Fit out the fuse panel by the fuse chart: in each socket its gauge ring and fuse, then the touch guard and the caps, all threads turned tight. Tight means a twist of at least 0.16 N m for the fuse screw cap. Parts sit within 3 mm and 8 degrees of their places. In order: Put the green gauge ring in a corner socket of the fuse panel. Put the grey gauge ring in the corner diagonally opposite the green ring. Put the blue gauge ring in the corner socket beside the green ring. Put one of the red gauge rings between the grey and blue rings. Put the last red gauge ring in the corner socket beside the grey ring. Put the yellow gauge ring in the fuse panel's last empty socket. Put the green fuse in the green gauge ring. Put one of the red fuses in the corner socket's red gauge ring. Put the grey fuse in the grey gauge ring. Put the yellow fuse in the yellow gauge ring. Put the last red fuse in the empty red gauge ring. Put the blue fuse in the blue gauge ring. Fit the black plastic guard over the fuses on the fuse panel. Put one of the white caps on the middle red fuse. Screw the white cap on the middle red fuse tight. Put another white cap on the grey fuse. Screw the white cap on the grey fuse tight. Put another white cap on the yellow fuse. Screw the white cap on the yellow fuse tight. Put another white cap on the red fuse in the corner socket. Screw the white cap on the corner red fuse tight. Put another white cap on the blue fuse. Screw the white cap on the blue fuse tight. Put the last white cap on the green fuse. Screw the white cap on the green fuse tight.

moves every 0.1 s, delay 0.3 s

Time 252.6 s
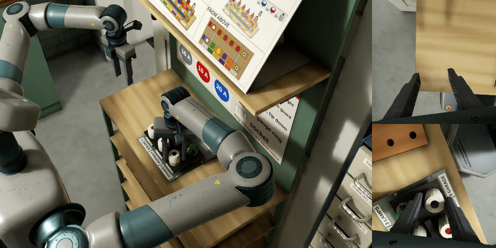C550 R486786452495600500400495491047e532707379 L439775533500600500570500429056e356720549

R500500498503430499500e501510501
R500500498502430499500
R499499498502430499500
R499499499502430499500
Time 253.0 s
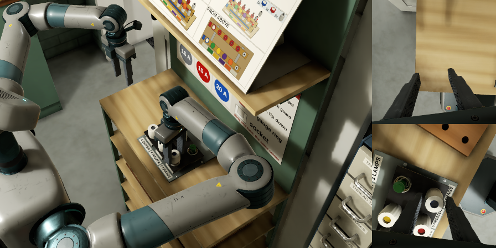C550 R486786452497600500448499414047e532711380 L439775533500600500570500429056e356720549

R500499499501430499500e501509502
R500499499501430499500
R500499499501430499500
R499500498501430499500e500506502
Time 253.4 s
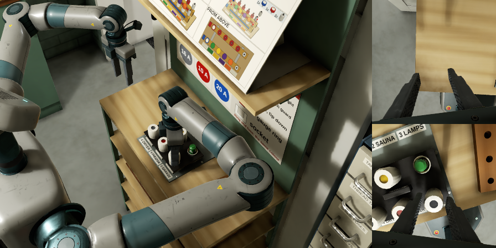C550 R485786452498600500529501404047e533714380 L439775533500600500570500429056e356720549

R500500498501430499500
R500499499501430499500
R500499499501430499500
R500499499501439499500e500503501
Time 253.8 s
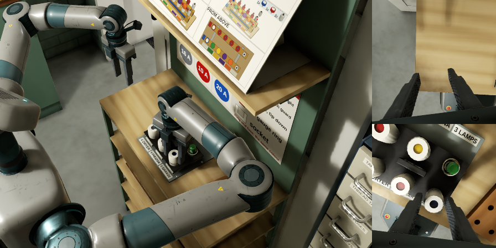C550 R485786452499600500590501457047e533716381 L439775533500600500570500429056e356720549

R499500498500460499500
R500499498500481499500
hold
R500499499
